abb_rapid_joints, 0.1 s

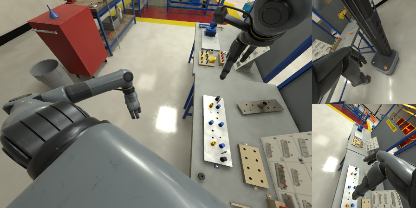R joints 93 50 -57 104 -110 95 -110, 503 13 488, 0 0 -100, 100 0 0, 96, tips 17 -13 122, 29 106 123, 6 107 125, -18 107 121. L joints -17 66 -3 122 97 -90 -97, 304 332 139, 0 0 -100, 52 85 1, 40, tips 17 -19 123, 26 -75 124, 6 -75 124, -13 -40 66. Torso joints 835. Base. Camera 107 40 728, 46 31 -83, 56 -83 0
T_ROB_R: MoveAbsJ [92.5,49.6,-57.0,103.8,-110.0,95.3,-109.6], vmax, fine, tool0;
T_ROB_R: g_MoveTo 96.0;
T_ROB_R: Set_thumb [16.8,-12.7,121.9];
T_ROB_R: Set_index [29.1,105.9,123.5];
T_ROB_R: Set_middle [5.6,107.0,124.6];
T_ROB_R: Set_ring [-18.0,106.8,121.1];
T_ROB_L: MoveAbsJ [-16.9,65.9,-3.0,122.1,96.7,-90.4,-97.4], vmax, fine, tool0;
T_ROB_L: g_MoveTo 39.8;
T_ROB_L: Set_thumb [17.0,-18.6,123.3];
T_ROB_L: Set_index [26.1,-74.9,124.5];
T_ROB_L: Set_middle [5.6,-74.7,124.5];
T_ROB_L: Set_ring [-13.1,-40.4,66.4];
Set_torso [835.5];
Set_base [0.0,0.0,0.0];

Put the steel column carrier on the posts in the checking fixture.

T_ROB_R: MoveAbsJ [92.2,49.9,-57.0,103.7,-110.0,95.0,-110.0], vmax, fine, tool0;
T_ROB_L: MoveAbsJ [-16.3,65.8,-3.5,122.0,96.5,-90.4,-97.1], vmax, fine, tool0;
T_ROB_L: Set_thumb [16.2,-18.3,123.3];
T_ROB_L: Set_index [26.1,-75.0,124.5];
T_ROB_L: Set_middle [5.6,-74.5,124.4];
T_ROB_L: Set_ring [-13.4,-41.0,65.8];
Set_base [7.3,-0.1,-2.3];
